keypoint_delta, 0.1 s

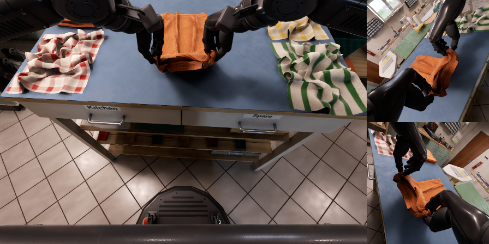R 81 316 364, -1 100 2, -57 -2 82, 2, tips 15 40 122, 21 57 124, 4 58 125, -12 54 122, -27 56 110. L -73 311 355, 1 100 2, -51 2 -86, 1, tips 15 -35 124, 21 -50 125, 5 -52 125, -13 -46 122, -28 -49 109. Base. Head 0 56. Camera 1298, 0 88 47, 100 0 0

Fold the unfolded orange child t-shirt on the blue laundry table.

R498483513502500499508501492t500505498i500497499m500499499r500500500l500500500 L501483514500500499495501492t501490497i499508497m499502499r500500500l500500500 B500500500 E500500
